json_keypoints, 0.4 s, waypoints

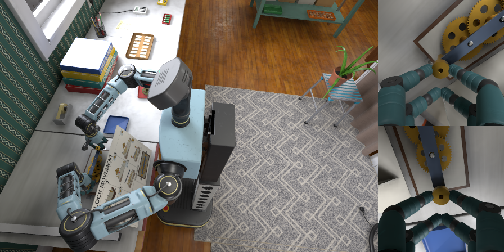R 520 -53 93, 1 0 -100, 98 -19 1, 18, tips 18 -17 131, 19 18 131, -19 7 127, -19 -5 127. L 507 181 93, 0 0 -100, -63 -77 0, 18, tips 19 17 131, 19 -18 131, -19 -6 127, -19 6 127. Base. Camera 59 430 1166, -1 -53 -85, -99 -9 7
{"right": {"points": [519.5, -53.0, 213.3, 501.5, -49.6, 93.2, 539.0, -56.9, 93.5], "thumb": [18.2, -16.9, 130.6], "index": [18.6, 17.6, 130.7], "middle": [-18.6, 6.6, 126.8], "ring": [-18.6, -5.2, 126.7]}, "left": {"points": [506.5, 180.7, 213.2, 494.5, 165.9, 93.2, 518.8, 195.6, 93.2], "thumb": [18.8, 16.7, 130.6], "index": [18.6, -17.9, 130.6], "middle": [-18.6, -6.1, 126.6], "ring": [-18.6, 5.9, 126.6]}, "base": [0.0, 0.0, 0.000]}

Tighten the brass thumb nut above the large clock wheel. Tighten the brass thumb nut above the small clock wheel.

{"right": {"points": [506.1, -39.8, 213.0, 502.6, -28.6, 93.0, 509.8, -51.1, 93.1], "thumb": [18.3, -4.1, 125.8], "index": [18.6, -2.0, 122.7], "middle": [-18.6, -0.4, 123.2], "ring": [-18.6, 2.5, 123.2]}, "left": {"points": [524.4, 186.8, 213.0, 512.4, 188.8, 93.1, 535.6, 184.3, 93.0], "thumb": [18.7, 3.3, 125.4], "index": [18.6, 1.0, 122.7], "middle": [-18.6, 0.6, 123.0], "ring": [-18.6, -0.9, 123.1]}, "base": [0.2, 0.0, 0.000]}
